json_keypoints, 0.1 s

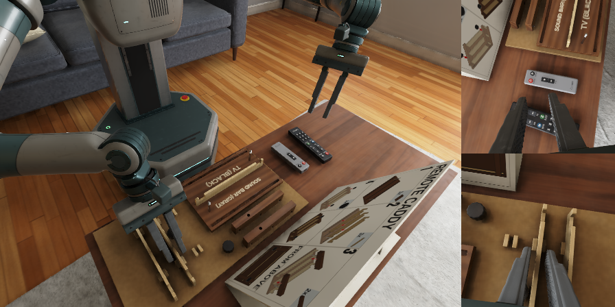R 678 -257 459, 42 1 -91, 0 -100 0, 22. L 632 257 592, 15 -40 -91, -94 -35 -1, 32. Camera 915 -307 1014, -52 44 -73, 62 79 3
{"right": {"points": [628.4, -258.1, 567.9, 678.3, -236.4, 458.9, 678.5, -278.3, 458.8]}, "left": {"points": [613.5, 304.6, 701.0, 607.3, 248.1, 592.1, 656.1, 266.1, 592.4]}}

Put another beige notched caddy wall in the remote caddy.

{"right": {"points": [628.2, -258.7, 566.9, 678.3, -248.0, 457.9, 678.3, -268.0, 457.8]}, "left": {"points": [613.6, 304.9, 700.9, 607.3, 248.4, 592.0, 656.1, 266.4, 592.3]}}
